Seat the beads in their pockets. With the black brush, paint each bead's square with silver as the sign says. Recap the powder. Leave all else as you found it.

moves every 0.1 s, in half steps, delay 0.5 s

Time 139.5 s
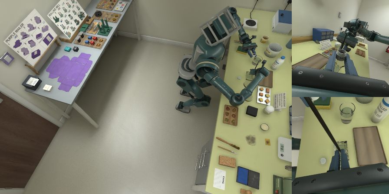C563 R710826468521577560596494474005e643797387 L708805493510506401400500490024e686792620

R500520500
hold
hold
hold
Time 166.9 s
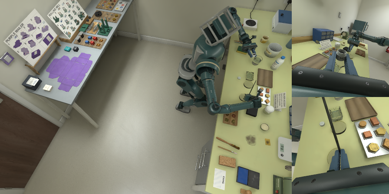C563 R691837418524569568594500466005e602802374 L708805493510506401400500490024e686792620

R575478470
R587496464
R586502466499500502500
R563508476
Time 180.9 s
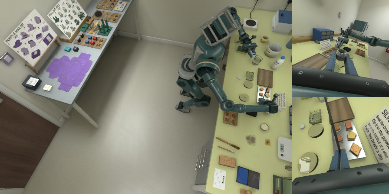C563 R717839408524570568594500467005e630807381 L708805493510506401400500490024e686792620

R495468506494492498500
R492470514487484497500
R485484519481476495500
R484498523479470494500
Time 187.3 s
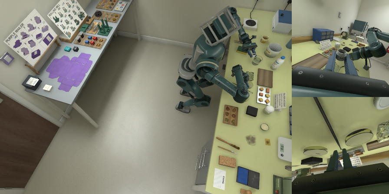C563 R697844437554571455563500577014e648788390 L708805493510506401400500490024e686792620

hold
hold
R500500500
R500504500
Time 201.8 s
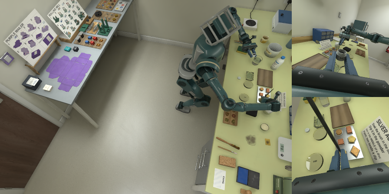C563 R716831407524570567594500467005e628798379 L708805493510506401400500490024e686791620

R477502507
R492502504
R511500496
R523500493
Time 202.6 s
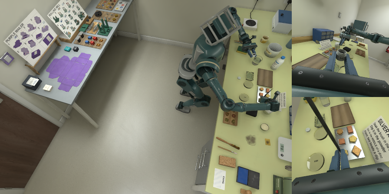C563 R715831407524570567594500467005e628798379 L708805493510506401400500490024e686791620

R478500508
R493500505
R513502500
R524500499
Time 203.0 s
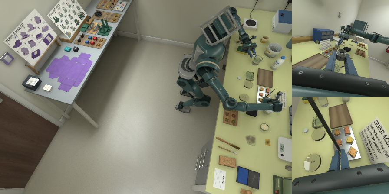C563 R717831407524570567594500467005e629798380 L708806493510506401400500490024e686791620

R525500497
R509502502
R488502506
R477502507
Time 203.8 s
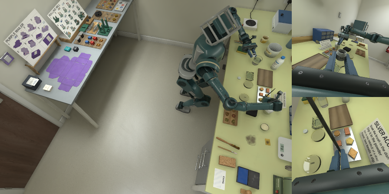C563 R717831408524570567594499467005e630798380 L708806493510506401400500490024e686791620

R525500491
R508500496
R489500504
R478500508
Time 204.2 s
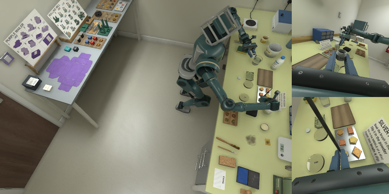C563 R715831409524570567594500467005e628798379 L708805493510506401400500490024e686791620

R478500508
R493500505
R513500500
R524500499
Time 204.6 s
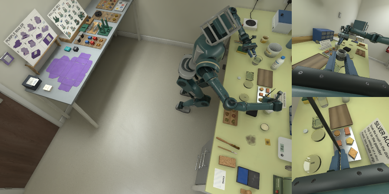C563 R717831408524570567594500467005e630798380 L708806493510506401400500490024e686791620

R525500497
R510502500
R488502506
R477500507
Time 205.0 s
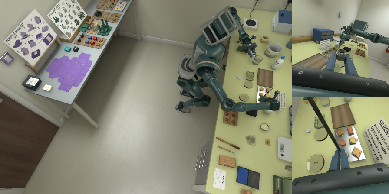C563 R715831409524570567594500467005e627798379 L708805492510506401400500490024e686791620

R478502508
R492500504
R510500497
R522500492
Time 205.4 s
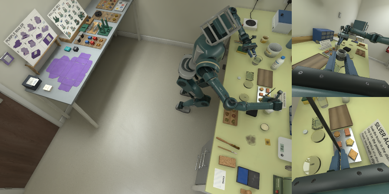C563 R718831409524570567594499467005e630798380 L708806493510506401400500490024e686791620

R523502493
R508500496
R489500504
R478502508
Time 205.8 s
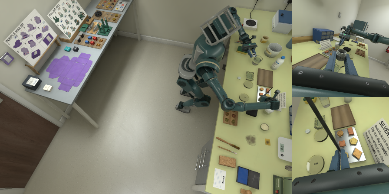C563 R716831410524570567594500467005e628799379 L708805493510506401400500490024e686791620

R477502510
R493502502
R511500496
R515496494
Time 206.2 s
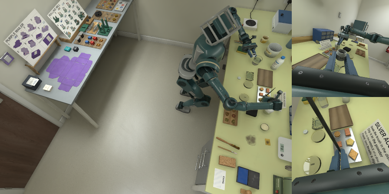C563 R718831409524570567594500467005e630799380 L708806493510506401400500490024e686791620

R507490498
R500486500
R500488500
R500494500
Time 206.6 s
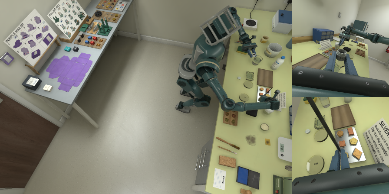C563 R716831410524570567594500467005e628799379 L708805493510506401400500490024e686791620

hold
hold
R508498496
R518498494499500502500
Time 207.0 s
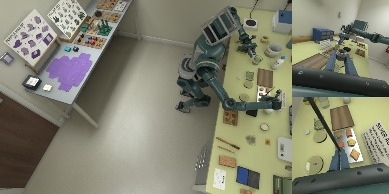C563 R717829410524570567594500467005e629798380 L708805493510506401400500490024e686791620

R534498489
R545498485497500500500
R540506485
R529512490499502502500
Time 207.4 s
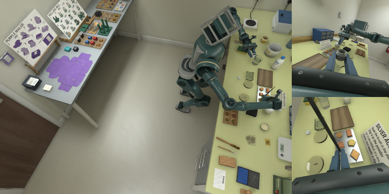C563 R718829409524570567594500467005e630798380 L708805492510506401400500490024e686791620

R515512494499502502500
R504510498
R500506500
hold
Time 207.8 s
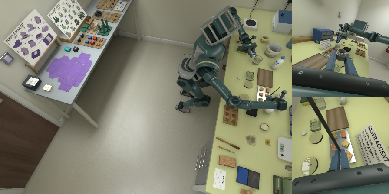C563 R726829407523571566594500467005e640796385 L708805493510506401400500490024e686791620

hold
hold
R502502501
hold
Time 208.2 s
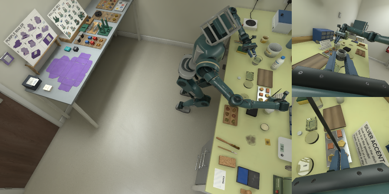C563 R727831406523572566594501466005e642797386 L708805493510506401400500490024e686791620

R506502499
R511500496
R517500495
R517500495
R500500500
R483502505
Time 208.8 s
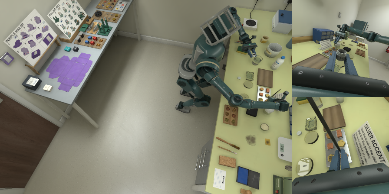C563 R728831406523572566594501466005e642797387 L708805493510506401400500490024e686791620

R477502507
R479502507
R496502502
R514500496
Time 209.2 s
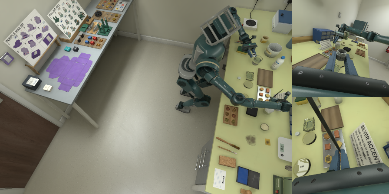C563 R730831405523572566594501466005e645796388 L708806493510506401400500490024e686791620

R525500491
R521500493
R503500500
R486502504
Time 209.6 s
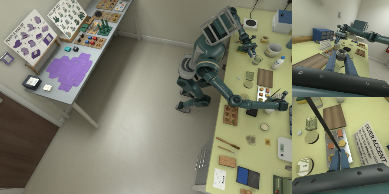C563 R727831406523572566594500466005e641797386 L708805493510506401400500490024e686791620

R477502507
R479502507
R496502499
R512500492
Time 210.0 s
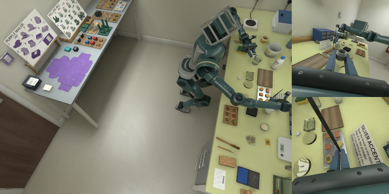C563 R730831405523572566594501466005e645796388 L708806493510506401400500490024e686791620

R521500486
R520500488
R504500495
R486500504
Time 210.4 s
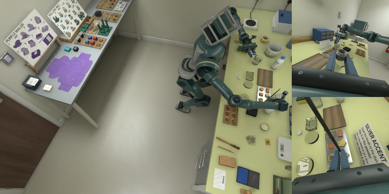C563 R727831406523572566594500466005e641797386 L708805493510506401400500490024e686791620

R477500507
R479502507
R496500502
R514500496
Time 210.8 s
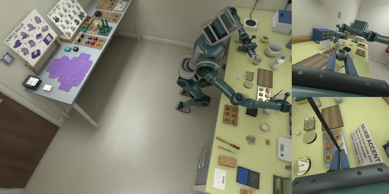C563 R730831404523572566594501467005e645796388 L708806493510506401400500490024e686791620

R525500491
R521500493
R503500500
R486502504
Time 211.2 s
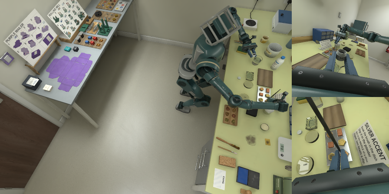C563 R727831405523572566594500466005e641797385 L708805493510506401400500490024e686791620

R477502507
R478502505
R496502499
R512500492
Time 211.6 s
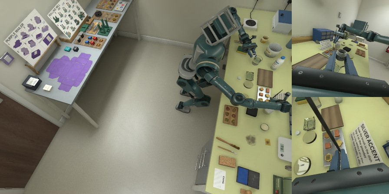C563 R730831404523572566594501467005e645796388 L708806493510506401400500490024e686791620

R521500486
R520500488
R504500495
R485500503
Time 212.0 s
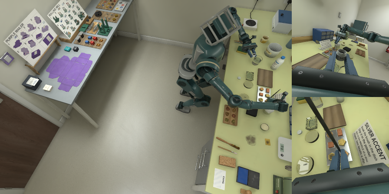C563 R726831405523572566594500466005e641797386 L708805493510506401400500490024e686791620

R477500507
R479502507
R496502502
R514500496
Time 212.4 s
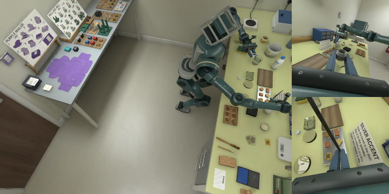C563 R730831403523572566594501466005e645796388 L708806493510506401400500490024e686791620

R525500491
R522500495
R504500498
R486500504
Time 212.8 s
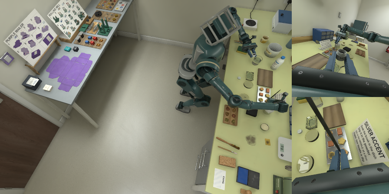C563 R726831404523572566594500466005e640797385 L708805493510506401400500490024e686791620

R477502507
R479502507
R496500502
R512500497
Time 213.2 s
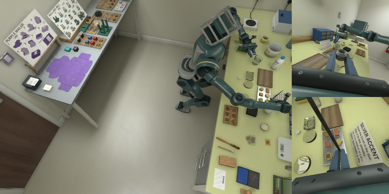C563 R730831403523572566594501466005e645796388 L708806493510506401400500490024e686791620

R514496496
R506490499
R500484503
R502482507
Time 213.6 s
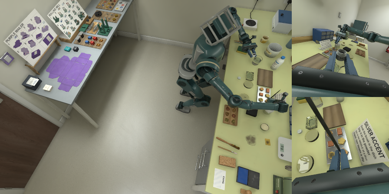C563 R726831404523572566594500466005e641797385 L708805493510506401400500490024e686791620

hold
R500496503
hold
R500500500
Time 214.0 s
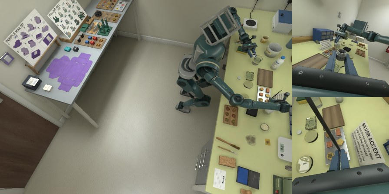C563 R728830404523572566594501466005e643796387 L708805492510506401400500490024e686791620

R500500500
R499492507
R495486519
R488488544
R481496572
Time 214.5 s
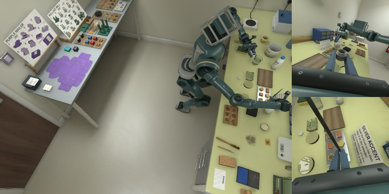C563 R728828404523572566594501466005e643795387 L708805492510506401400500490024e686791620

R478500589
R476502598
R473502601501498498500
R472500603
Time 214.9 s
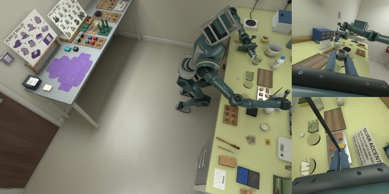C563 R727826409523572566594500466005e640795385 L708805492510506401400500490024e686791620

R473498604
R473500604
R473500604
R474500600
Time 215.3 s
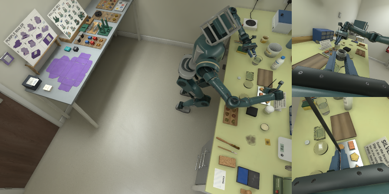C563 R722826430523572566594500467005e635797382 L708805493510506401400500490024e686791620

R478504589
R480510576
R488526547
R494540521
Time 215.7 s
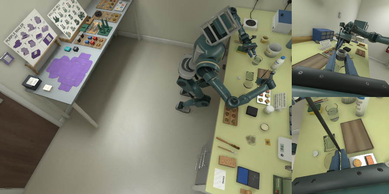C563 R715826453523572566594500467005e636798383 L708805492510506401400500490024e686791620

R498540506
R500532500
R502518501
R502506504
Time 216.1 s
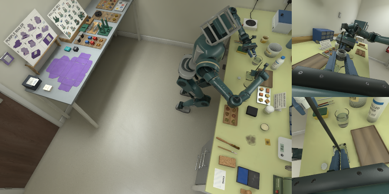C563 R711829469523572566594500467005e641799386 L708805493510506401400500490024e686791620

R502500504
hold
R500500497
R498500493
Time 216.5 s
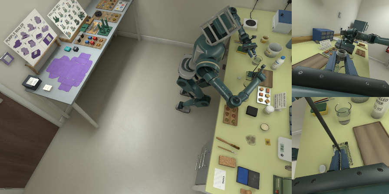C563 R711836470523571566594500467005e640802386 L708805492510506401400500490024e686791620

R496500492
R498500493
hold
hold
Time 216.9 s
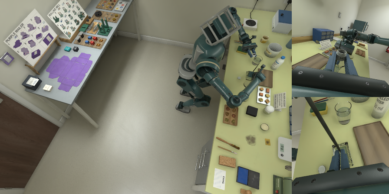C563 R711836471523571566594500467005e641802386 L708805493510506401400500490024e686791620

R500500503
R502500504
R502500504
hold
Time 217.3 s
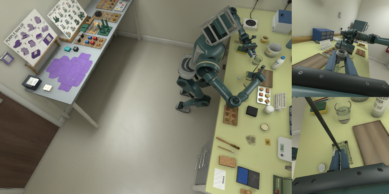C563 R711836469523571566594500467005e640802386 L708805493510506401400500490024e686791620

hold
R500486500
R500466500
R499438502
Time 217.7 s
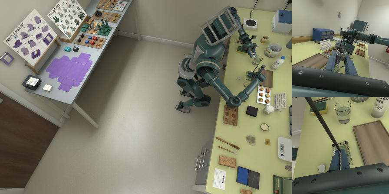C563 R711836470523571566594500467005e640802386 L708805493510506401400500490024e686791620

R499416502
R500400500
R500392500
R499388502
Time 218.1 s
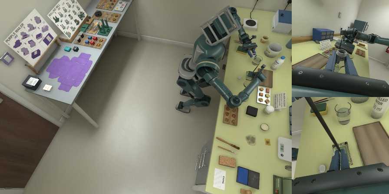C563 R711832470523571566594500467005e641800386 L708805492510506401400500490024e686791620

R498388503
R498388512
R497400526
R493428561
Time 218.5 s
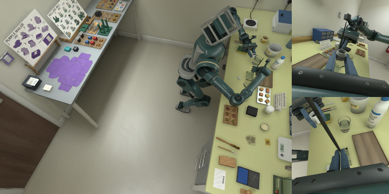C563 R711811470523572566594500467005e643791387 L708805492510506401400500490024e686791620

R490464589
R490490597501500498500e533466539
R490508584e526480531
R493526553
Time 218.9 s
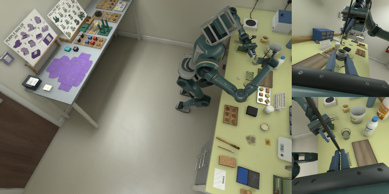C563 R711787473523572566594500467005e648779390 L708805492510506401400500490024e686791620

R497540523
R499540507
R500532500
R500518497
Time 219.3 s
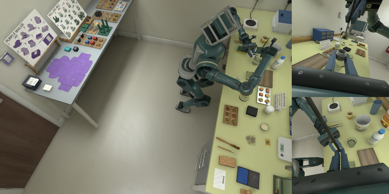C563 R708784492523572566594500467005e655772399 L708805493510506401400500490024e686791620

hold
R503502500
R503500502
R500500503
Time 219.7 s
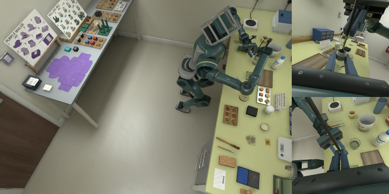C563 R708791495523571566594500467005e656776399 L708806492510506401400500490024e686791620

R497500500
R498500499
hold
hold
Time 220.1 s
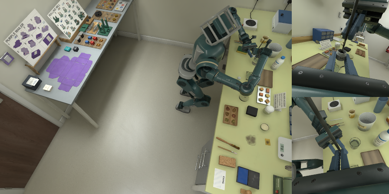C563 R708792495523571566594500467005e656776399 L708805493510506401400500490024e686791620

hold
hold
R500486500
R500472497
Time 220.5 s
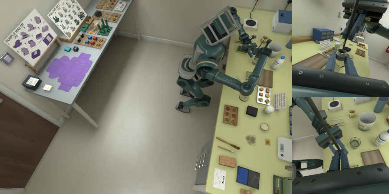C563 R708792495523571566594500467005e656776399 L708805492510506401400500490024e686791620

R494464485
R488462467
R479476437
R472500414
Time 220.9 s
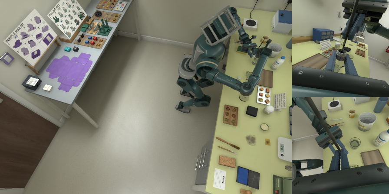C563 R708791495523571566594500467005e656776399 L708806492510506401400500490024e686791620

R469524404
R469540404
R471552411
R472556414
